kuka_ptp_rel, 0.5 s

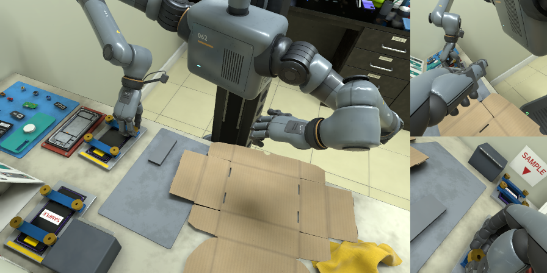R joints 98 89 -98 139 -117 53 -112, 412 -128 874, -1 0 -100, 97 26 -1, 16, tips 17 31 124, 25 62 124, 6 64 124, -14 43 57. L joints -12 67 45 134 137 -103 -30, 296 287 1004, -20 -11 -97, -12 99 -9, 0, tips 67 -95 79, 27 -81 105, 6 -85 111, -16 -79 106. Torso joints 545. Camera 755 349 1516, -55 -33 -77, -57 82 5

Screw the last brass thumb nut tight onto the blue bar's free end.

R: PTP_REL {A1 0.09, A2 -26.03, A3 4.81, A4 -12.80, A5 10.47, A6 41.17, A7 60.66}
R: GRIP(1.5)
R: SET_thumb({thumb_x -0.4, thumb_y -2.4, thumb_z 1.5})
R: SET_index({index_x 0.0, index_y 1.4, index_z 0.2})
R: SET_middle({middle_x 0.0, middle_y 1.0, middle_z 0.0})
L: PTP_REL {A1 -0.06, A2 -0.05, A3 0.15, A4 0.27, A5 0.04, A6 0.07, A7 0.17}
